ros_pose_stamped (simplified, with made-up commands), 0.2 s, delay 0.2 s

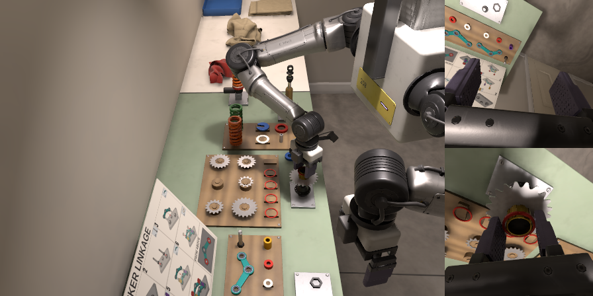R 259 -40 119, -1 0 -100, -41 91 0, 41. L 371 499 433, 0 0 -100, 0 100 0, 94. Base. Camera 651 876 1040, -11 -76 -64, -98 19 -6
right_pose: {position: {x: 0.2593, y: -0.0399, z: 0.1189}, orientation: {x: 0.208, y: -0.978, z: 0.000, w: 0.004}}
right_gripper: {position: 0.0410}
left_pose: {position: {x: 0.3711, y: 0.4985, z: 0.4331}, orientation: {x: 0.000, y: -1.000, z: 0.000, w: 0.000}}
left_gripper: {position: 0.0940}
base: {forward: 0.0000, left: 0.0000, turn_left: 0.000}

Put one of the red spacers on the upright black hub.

right_pose: {position: {x: 0.2596, y: -0.0400, z: 0.1137}, orientation: {x: 0.207, y: -0.978, z: 0.001, w: 0.002}}
right_gripper: {position: 0.0300}
left_pose: {position: {x: 0.3710, y: 0.4987, z: 0.4332}, orientation: {x: 0.000, y: -1.000, z: 0.000, w: 0.000}}
base: {forward: -0.0001, left: -0.0001, turn_left: 0.000}
